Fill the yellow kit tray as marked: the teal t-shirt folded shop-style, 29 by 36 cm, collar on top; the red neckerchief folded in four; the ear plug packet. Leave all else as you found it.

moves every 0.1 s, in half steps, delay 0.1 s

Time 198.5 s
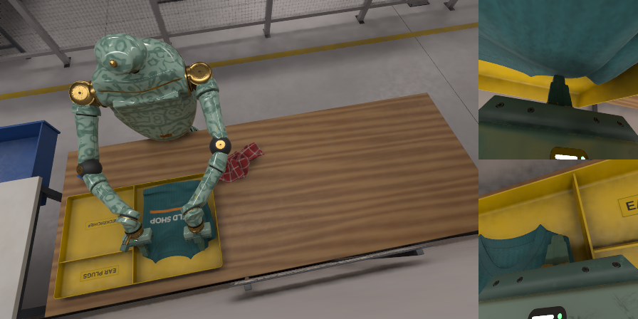C565 R388779268511581442402500482000e332728352 L452779274510581442599500517000e474715370

R499502502 L499502502
hold
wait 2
R500494500500500500513 L499496502500500500513
R500490500500500500525 L499490502500500500526
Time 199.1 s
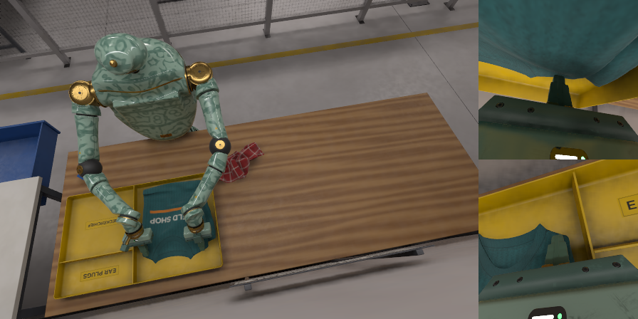C565 R388779268511581442402500482000e332728352 L452779274510581442599500517000e474715370

L500492500
hold
R499500502
L500500500
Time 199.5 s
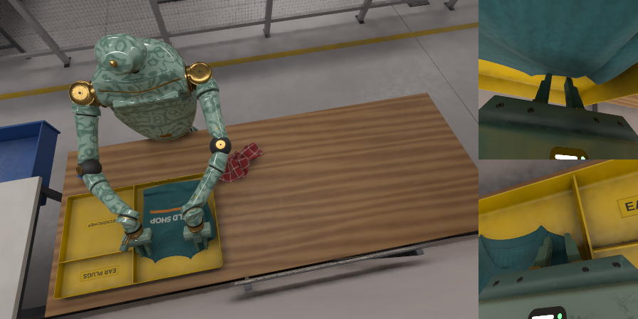C565 R387778268511581442402500482025e332728352 L452778274510581442599500517026e474715370

R500506503 L500506500
R502510501 L499510502
R500508500
L500504503
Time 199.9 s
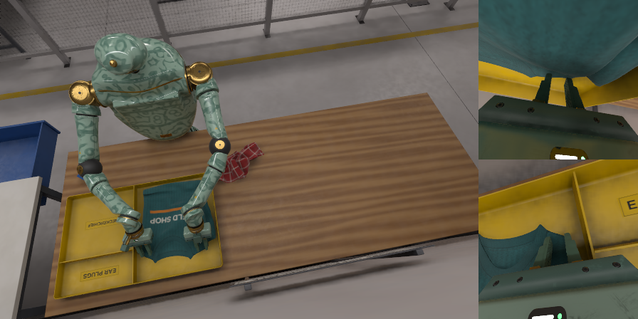C565 R388780268511581442402500482025e332728352 L452779274510581442599500517026e473716370

hold
hold
R502502501500500500496 L499504502502500501495
R502502501500500500490 L497504500502500501490
R504502501500500500490 L496504499
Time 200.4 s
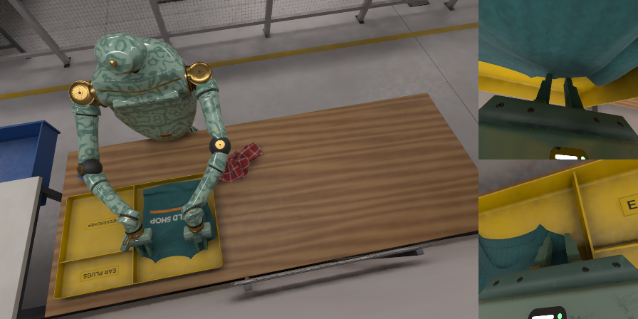C565 R388780268511581442402500482015e332728352 L452779274510581442599500517016e473716370

L496504499
R503500500 L494504501
R504500501500500500497 L496504502500500500495
L497504500
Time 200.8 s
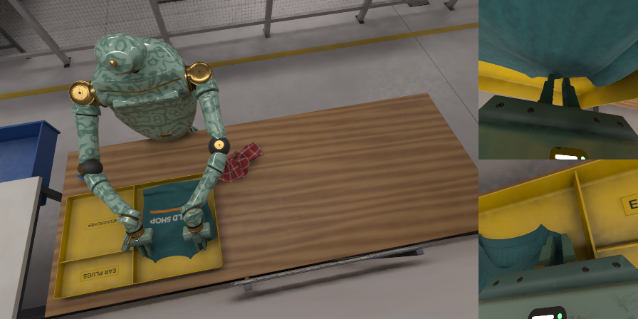C565 R388780268511581442402500482015e333728352 L451779273510581442599500517011e473716370

R503502502502500501497 L497504500502498501497
R504502501
R504500501500500500495 L497504500500500500495
R504500501 L494504501
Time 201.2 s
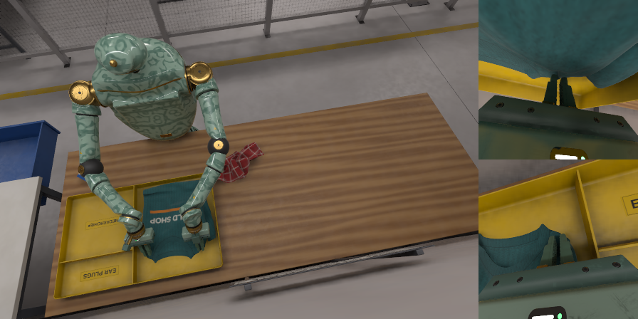C565 R389780269511581442402500482000e334728352 L450779273510581442598500518003e472716369

R504502501 L494504501
L496504499
hold
hold
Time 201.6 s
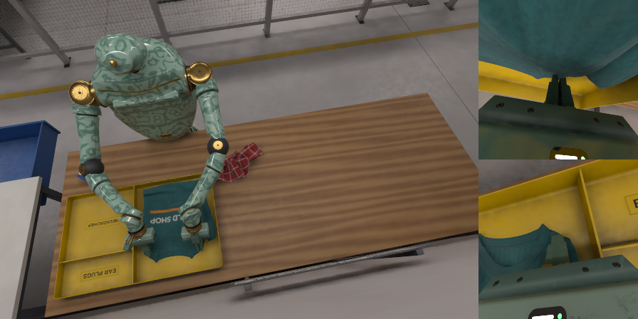C565 R390780269511581442402500482000e334728352 L449779273511581442598500518003e471716369

hold
L499502502
L497494500
L496484502
R499502502 L493476502
